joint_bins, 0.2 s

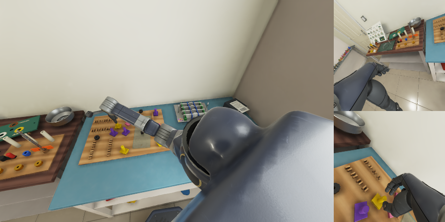R joints 23 49 -41 64 7 -73 40, 662 -267 83, 0 0 -100, 90 -43 0, 23, tips 15 28 124, 24 66 125, 6 66 125, -10 40 66, -21 39 60. L joints 93 76 -44 115 85 -101 13, 354 395 343, 0 0 -100, -100 0 0, 96, tips 15 12 123, 21 -106 124, 4 -106 125, -13 -107 122, -28 -104 102. Torso joints 548. Base. Head -52 44. Camera 84 -64 663, 44 -57 -70, -79 -62 0

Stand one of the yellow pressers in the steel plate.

128 126 128 126 127 132 128 61 128 128 128 128 128 128 128 128 128 128 128 128 128 128 128 128 128 128 128 128 128 128 255 128 128 128 128 128 128 128 128 128 128 128 128 128 128 128 128 128 128 128 128 128
